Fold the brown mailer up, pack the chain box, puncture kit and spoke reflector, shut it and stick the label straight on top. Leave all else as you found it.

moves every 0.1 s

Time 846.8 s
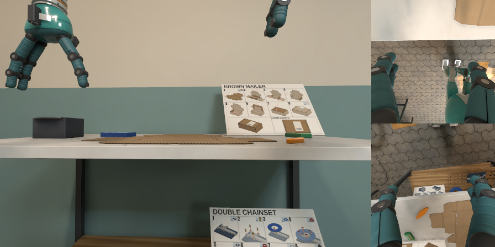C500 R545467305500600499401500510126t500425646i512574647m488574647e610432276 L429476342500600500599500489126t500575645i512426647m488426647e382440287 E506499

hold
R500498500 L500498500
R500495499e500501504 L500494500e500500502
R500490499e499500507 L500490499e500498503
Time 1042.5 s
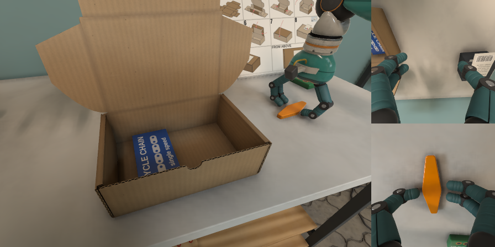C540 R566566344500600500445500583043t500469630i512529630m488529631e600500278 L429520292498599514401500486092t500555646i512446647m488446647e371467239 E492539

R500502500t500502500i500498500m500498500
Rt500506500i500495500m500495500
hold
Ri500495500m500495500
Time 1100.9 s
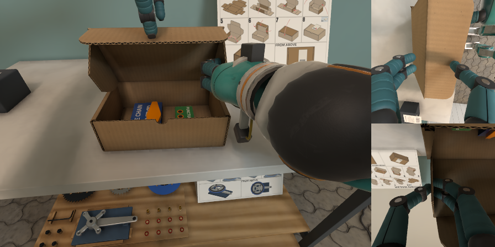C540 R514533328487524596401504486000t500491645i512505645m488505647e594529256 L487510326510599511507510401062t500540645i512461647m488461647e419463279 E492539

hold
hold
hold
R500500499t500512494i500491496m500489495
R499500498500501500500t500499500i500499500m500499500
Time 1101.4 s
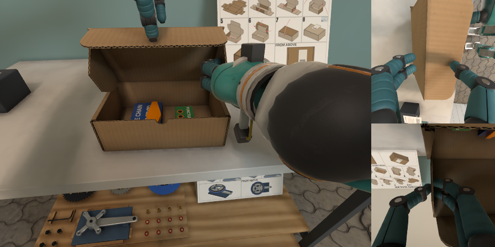C540 R514533328488524596401504486000t500491645i512506645m488506647e594529255 L487511326510599511507510401062t500540645i512461647m488461647e420464279 E492539

R498500497t500499500i500501500m500501500
Rt500498500i500503500m500503500 L500501500499500500500t500502500i500499500m500499500
R499500497t500498499i500504500m500504499 L500507501494500499500
R500498495500501500500t500502499i500500499m500500499 L500514502489500499500t500501501i500501500m500501500
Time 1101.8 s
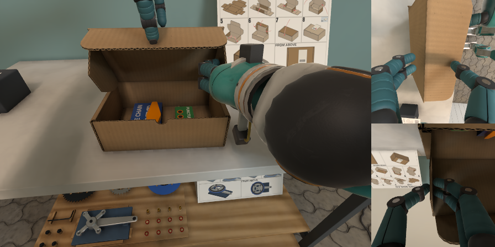C540 R514533327488524596401504487005t500487645i512509645m488508646e593530255 L487513326510599505507504400064t500541645i512460647m488460647e421464279 E492539

R505492489497500501500t500493500i500508501m500510500 L500517502488501499500i500501500m500501500
R511486485494499501500t500482500i500517501m500518500 L500518502490501500500
R519488488489498502500t500475500i500524502m500522501 L500518500497500500500
R523494493484497503500t500484500i500519501m500520500 L500519498505500501500
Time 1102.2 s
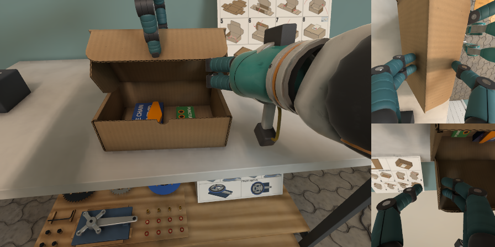C540 R519530322487536592401501485043t500468645i512527647m488528647e597528254 L488519326512599494506494400065t500543646i512461647m488461647e426468280 E492539

R525492497483496504500m500514499 L498525498512500502500t500493500i500503500m500503500e484508495
R525494498482495505500m500510499 L498528497514500502500t500492500i500505500m500505500e481510494
R525495500481495506500m500508499 L499529495513500501500
R525501499480496504500i500501500m500501500 L499522497512500500500
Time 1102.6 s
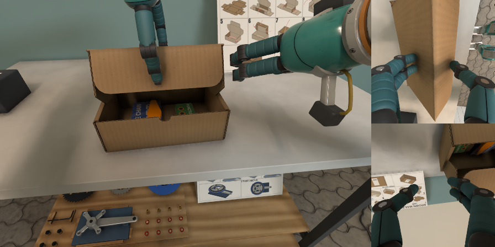C540 R530529320478558579403491479055t500464645i512534647m488539646e610518254 L488528326510599513506512401059t500539646i512464646m488463646e419472278 E492539

R524500499481496504500m500496500 L499518498510501501500t500495499m500503500
R522500499483496504500 L499517498507500501500i500501500
R518501500487497502500 L499512499t500497499i500499500m500501500
R512501500490498501500 L499507500501500500500m500499500
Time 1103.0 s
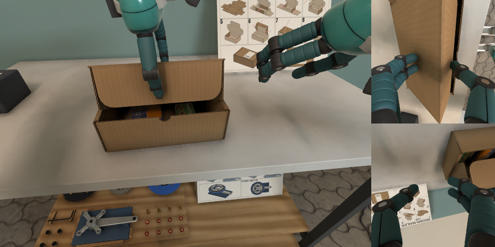C540 R539530319472572563404482478053t500464645i512534647m488535646e620507253 L488533325509597522506521402059t500540645i512464646m488464646e416475277 E492539

R506500500 Lt500498500
R502500501498500501500 Lt500498500m500499501
Lt500499500i500499501
hold
R500499500t500496500i500505500m500504500 L499503501500500500500t500497500
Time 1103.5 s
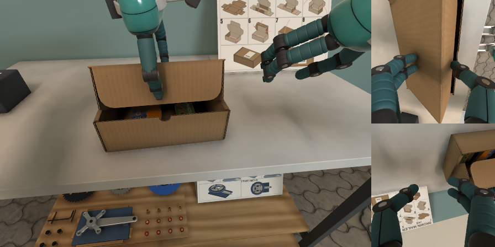C540 R540530319471574560405480478053t500464645i512534647m488535646e622505253 L488533325509597522506521402061t500540645i512462647m488462646e416475277 E492539

R501497498497500498500t500487500i500513500m500512500 L499507497506500501500t500493500i500503500m500503500
R503496496493500496500t500481500i500519500m500519500 L499512492511500501500
R505494494490501494500m500515500 L499512488t500494499i500504499m500505499
R506492492487501493500 L500510486500500500500i500505499
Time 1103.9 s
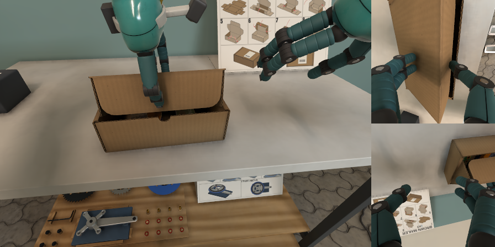C540 R541528317475580554403483480086t500447646i512551647m488551647e621502257 L488536322509595531506531405059t500537646i512461647m488461647e413477275 E492539

R507490491485501492500 L500505487492500499500i500506499m500507499
R507490491485501491500 L501503488486500499500
R507490491485501491500i500501500 L501503490483500499500
R507491491485501492500e492479521 L501504491482500499500m500506500
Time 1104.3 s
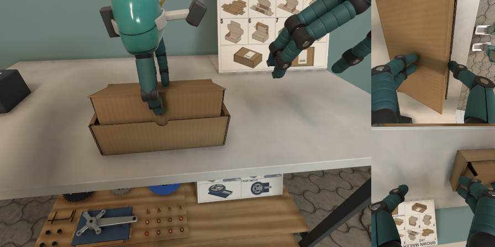C540 R544524313486593535402492484092t500445646i512553647m488554646e618495266 L488538317509598516506516401054t500535645i512465646m488462646e415478276 E492539

R507491491485501492500e495474519 L501505494482500499500t500496500i500505500m500508500e512500504
R507491492486501493500e495473516 L501507495482500499500t500495500i500505500m500509500
R504493495491501495500e496481510 L500506498486500499500t500494500i500505500m500510500
L500505499492500499500t500493499i500506499m500510499
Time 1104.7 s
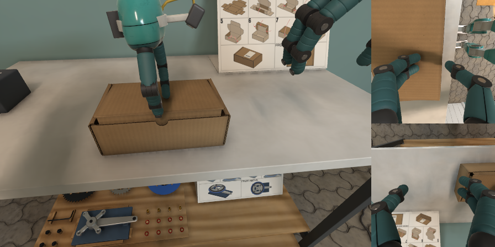C540 R547521309496598518401499486092t500445646i512554647m488554646e616485273 L488540315510599493506492400044t500530645i512470646m488467646e420479277 E492539

Lt500492499i500507499m500510499
L500501499t500503501i500499501m500501501
Lm500497501
hold
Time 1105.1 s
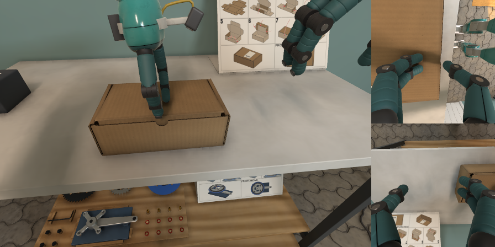C540 R547521309497598517401499486092t500445646i512554647m488554646e616485273 L488540315511599490506489401036t500527645i512473646m488474646e420479277 E492539

R500500500499500500500 L500501500499500500500m500495501
R501499499498500499500e500495502 L501504501494500500500
R502498498497500499500e500491502 L501506501492499499500m500495501
L501505501494499499500
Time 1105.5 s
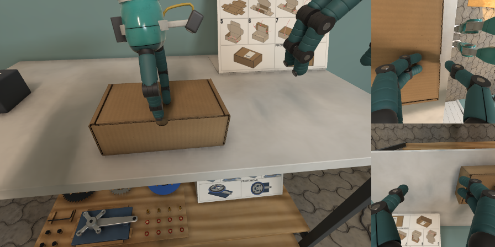C540 R547521309498599515401500486092t500445646i512554647m488554646e616483273 L488541315511598484506483402041t500530645i512471647m488472646e423480278 E492539

R501499500499500500500 Lm500496501
hold
Lm500495502
hold
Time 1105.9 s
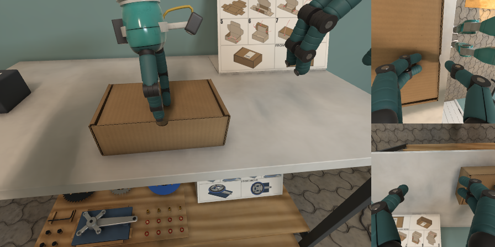C540 R548520309498599514401500486092t500445646i512554647m488554646e616482273 L488542315511598482507481402042t500530645i512471647m488471646e424480278 E492539

hold
L498490498
L495478495500501500500t500504500i500496500m500492501
L487470492501506500500t500512500i500487500m500487499
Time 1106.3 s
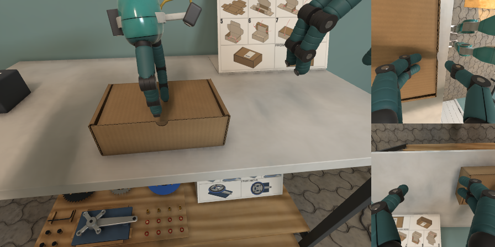C540 R548520309498599514401500486092t500445646i512554647m488554646e616482273 L487537314511598482506481402045t500531645i512470647m488467648e422478278 E492539

L481471489502511500500t500520500i500480500m500483499
L477479489503515501500t500521500i500479500m500482499
L477489490503517501500m500488499
L476495491503518501500
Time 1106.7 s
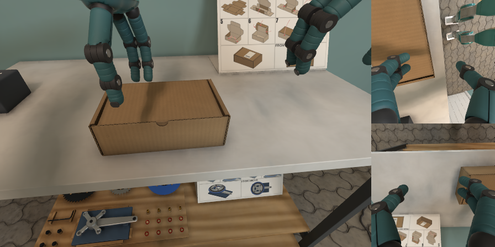C540 R548520309498599514401500486092t500445646i512554647m488554646e616482273 L478528310507599485486486402088t500553646i512449647m488448647e412473275 E492539

L476496491503519501500
L476496491503519501500
L477497491503518501500
L477497491504518501500
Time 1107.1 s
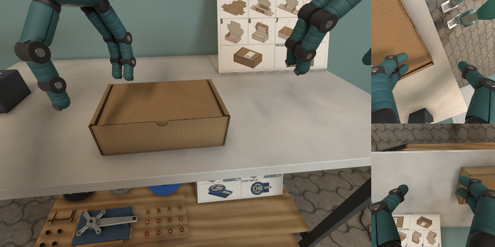C540 R548520309498599514401500486092t500445646i512554647m488554646e616482273 L468527306502599489460491409092t500555645i512446647m488446646e403471271 E492539

L476496491504518501500e479492488
L476496491503518501500e479491487
L476496491503518501500
L476497491503518501500
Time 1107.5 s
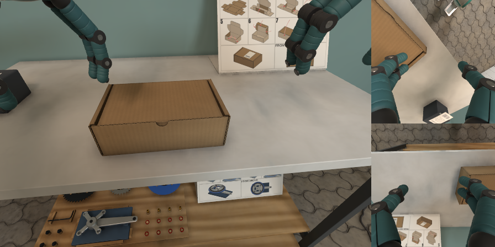C540 R548520309498599514401500486092t500445646i512554647m488554646e616482273 L457525302498600495437495423092t500555645i512446647m488446646e394468266 E492539

L477496491504518501500
L477496490504518501500
L477496491503518501500
L476497491503518501500
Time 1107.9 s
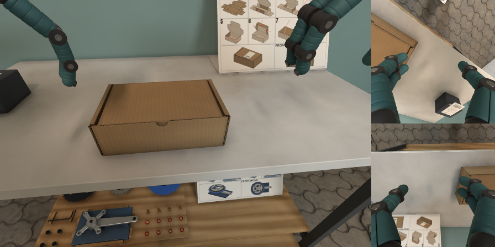C540 R548520309498599514401500486092t500445646i512554647m488554646e616482273 L447523299497600502418499442092t500555645i512446647m488446646e385466258 E492539

L475497491503518501500
L476496491504518501500
L476496491504518501500
L477496491503517501500
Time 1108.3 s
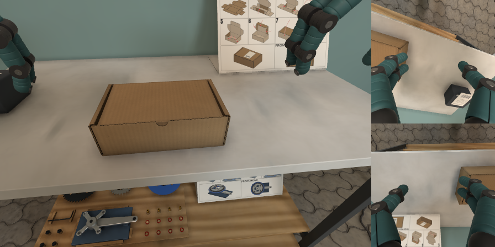C540 R548520309498599514401500486092t500445646i512554647m488554646e616482273 L437522295497600509406500466092t500555645i512446647m488446646e376463248 E492539

L478497492503516501500
L483498494502513500500
L489498496502509500500
L495499498
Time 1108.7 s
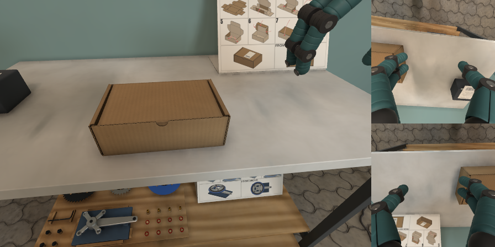C540 R548520309498599514401500486092t500445646i512554647m488554646e616482273 L430521293498599513401500484092t500555645i512446647m488446646e371461239 E492539

hold
hold
L495501502502497498500t500494500i500503500m500505500
L490502504504494496500t500486500i500511500m500512500
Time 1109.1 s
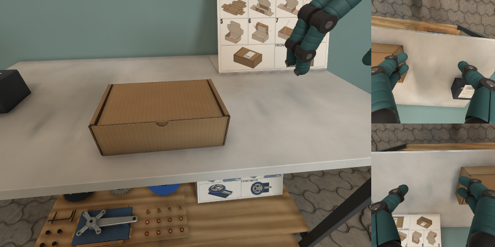C540 R548520309498599514401500486092t500445646i512554647m488554646e616482273 L428521293499599515401501485090t500554645i512447647m488447646e370460237 E492539

L485504505507491494500i500511500m500513500
L482505507509489492500i500511500m500512500
L479505508510487491500i500512500m500512500
L479505507510487491500t500497500i500512500m500512500
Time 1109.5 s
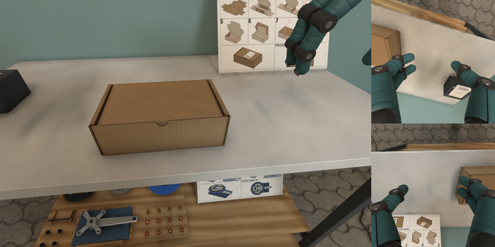C540 R548520309498599514401500486092t500445646i512554647m488554646e616482273 L421522296507596527406515470064t500542646i512460647m488462646e365459226 E492539

L479505508510487491500t500495500i500512500m500510500
L480505508510487491500t500489500i500505500m500505500
L480505508510487491500t500499500m500501500
L480506508510487490500t500493499i500507499m500507499
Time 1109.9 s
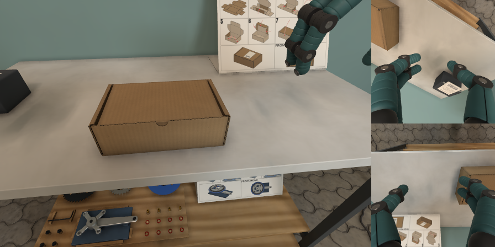C540 R548520309498599514401500486092t500445646i512554647m488554646e616482273 L413524300513590542416533456047t500535646i512470647m488470647e363457215 E492539

L479506508510487490500t500496500i500502500m500502500
L480505508510487491500t500495500i500501500
L480505508510487491500t500496500i500502500m500502500
L480506508510487491500t500498500i500499500m500499500
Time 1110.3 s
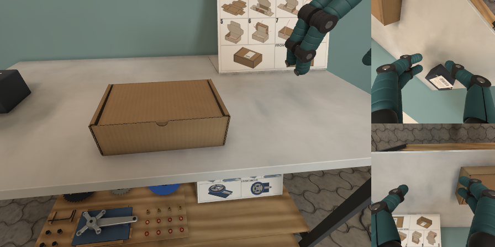C540 R548520309498599514401500486092t500445646i512554647m488554646e616482273 L404527304515580558432551447040t500530645i512473647m488473646e362455207 E492539

L480506508510487491500
L480505508510487491500i500499500
L481505508510487491500
L481506508510487491500
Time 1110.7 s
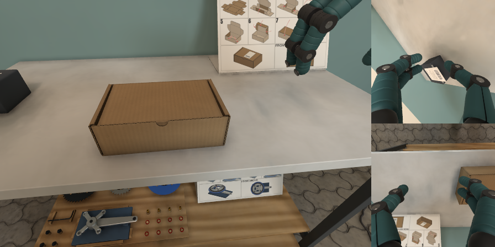C540 R548520309498599514401500486092t500445646i512554647m488554646e616482273 L395529308513569571451567444040t500529645i512472647m488472646e362456203 E492539

L481506508510487491500
L481506509510487491500
L481506509510486491500
L482505509510486491500
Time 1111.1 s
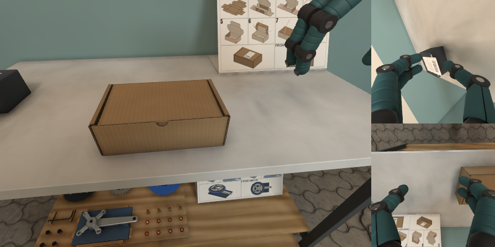C540 R548520309498599514401500486092t500445646i512554647m488554646e616482273 L388531311508558581469579447040t500529645i512472647m488472646e361464200 E492539

L482505509510487491500
L481506509510487491500
L481506509510487491500e505542491
L483505508509488492500
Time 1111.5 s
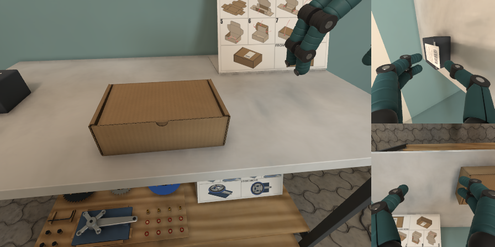C540 R548520309498599514401500486092t500445646i512554647m488554646e616482273 L378533316497544590493589456040t500529645i512472647m488472646e362480195 E492539

L488504507507491494500
L491503504505493496500
L496502502
hold
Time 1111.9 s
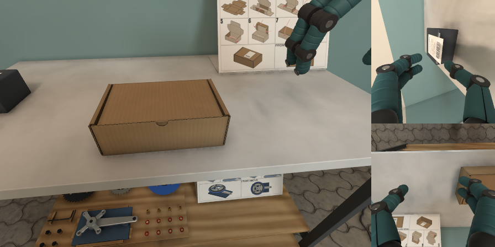C540 R548520309498599514401500486092t500445646i512554647m488554646e616482273 L374534317491538592504593462040t500529645i512472647m488472646e364490193 E492539

hold
hold
L500505506t500495500i500505500m500505500
L498512514
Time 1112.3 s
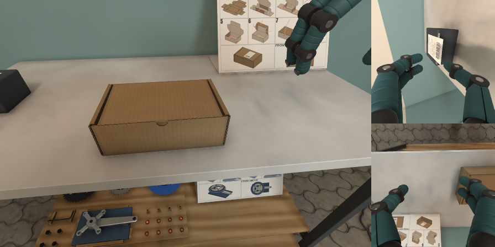C540 R548520309498599514401500486092t500445646i512554647m488554646e616482273 L374536319491538592503593462035t500527645i512475647m488474646e364491195 E492539

L497519521
L497523525t500496499i500504499m500503499
L496521525t500500501i500501500m500499500
L497516523t500500501m500500501
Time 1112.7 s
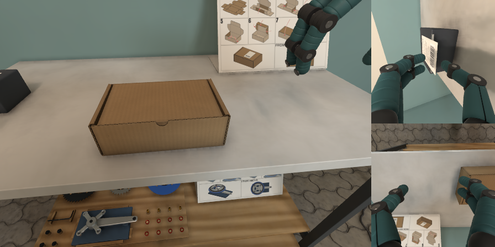C540 R548520309498599514401500486092t500445646i512554647m488554646e616482273 L372544330491538592503593463029t500524646i512478646m488477646e367500204 E492539

L498510519
L499506514m500501500
L499502508
hold
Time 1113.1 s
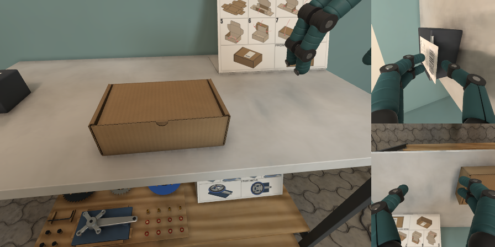C540 R548520309498599514401500486092t500445646i512554647m488554646e616482273 L372546335491538592503593462029t500524646i512478647m488477647e369502210 E492539

Lt500500499
Lt500494499i500504500m500504500
Li500505500m500505500
Lt500495500i500505500
Lt500496500i500505500m500505500
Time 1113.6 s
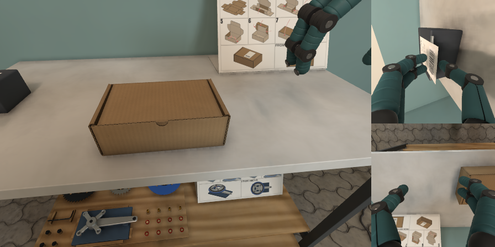C540 R548520309498599514401500486092t500445646i512554647m488554646e616482273 L372546335491538592503593462020t500518645i512482647m488482646e369502210 E492539

Lt500496500i500505500m500505500
Lt500496500i500505500m500505500
Lt500496500i500505500m500505500
Lt500496500i500505500m500505500
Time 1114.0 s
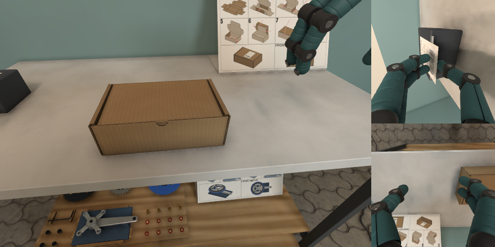C540 R548520309498599514401500486092t500445646i512554647m488554646e616482273 L372546335491538592503593462009t500514645i512487647m488487647e369502210 E492539

Lt500496500i500505500m500505500
Lt500496500i500506500m500505500
Lt500496500i500506500m500505500
Lt500496500m500504500
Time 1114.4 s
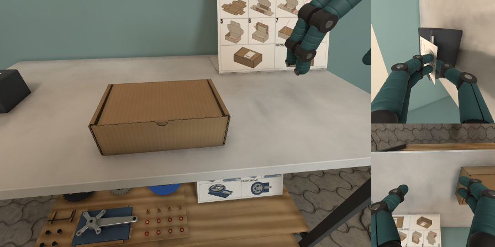C540 R548520309498599514401500486092t500445646i512554647m488554646e616482273 L372546335491538592503593462000t500510646i512493647m488493647e369502210 E492539

Lt500497499i500503499m500502499
Lt500491496i500507496m500506497
Lt500486492i500512493m500510494
Lt500485491i500513493m500511494
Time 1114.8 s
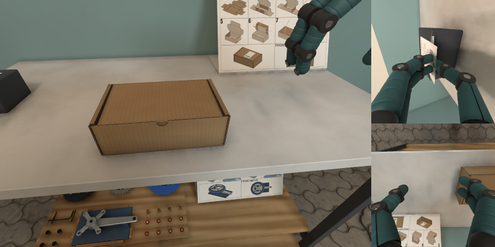C540 R548520309498599514401500486092t500445646i512554647m488554646e616482273 L372546335491538592503593463000t500508645i512494647m488494646e369502210 E492539

Li500514494m500512495
Lt500486493
hold
hold
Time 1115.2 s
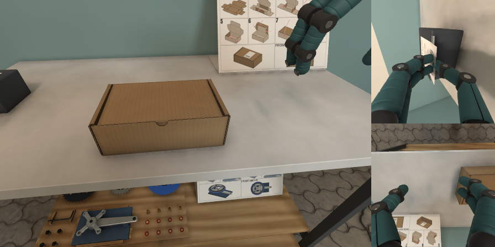C540 R548520309498599514401500486092t500445646i512554647m488554646e616482273 L372546335491537592503593463000t500507644i512494647m488494646e369502210 E492539

hold
L500493496
L501485492
L502479485
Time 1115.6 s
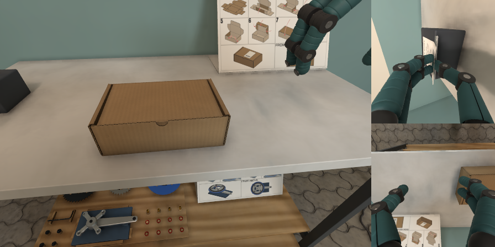C540 R548520309498599514401500486092t500445646i512554647m488554646e616482273 L372543334491538592504593462000t500507644i512495647m488495646e368500208 E492539

L502474482
L502473481e490475483
L506474479e491475481
L516475479e493480483
